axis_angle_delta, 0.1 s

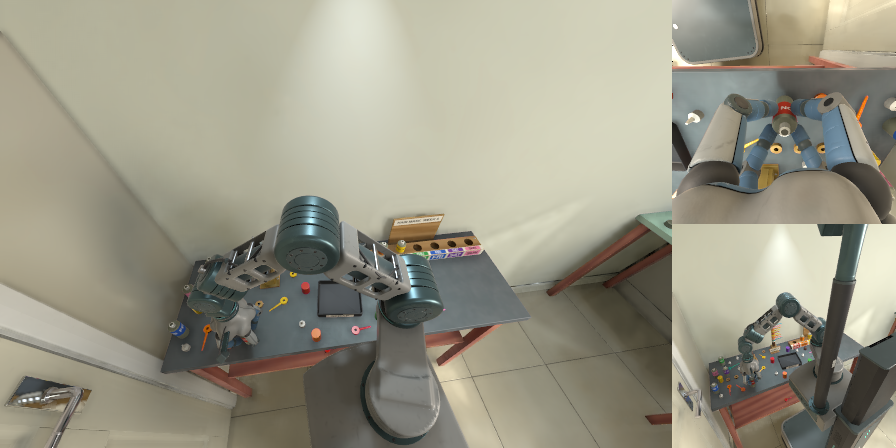R 309 350 61, 0 0 -100, 78 63 0, 32, tips 0 -24 158, 26 0 158, 0 27 157, -25 0 158. Base. Camera 17 145 787, 66 -16 -73, -23 -97 0

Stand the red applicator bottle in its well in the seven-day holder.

position: 0.0 0.0 0.0; rotation: 0.99 -0.10 0.00 0.1; gripper: 1.4; thumb: 0.0 0.4 0.0; index: -0.4 0.0 0.0; middle: 0.0 -0.3 0.0; ring: 0.4 0.0 0.0
base: 0.0 0.0 0.0
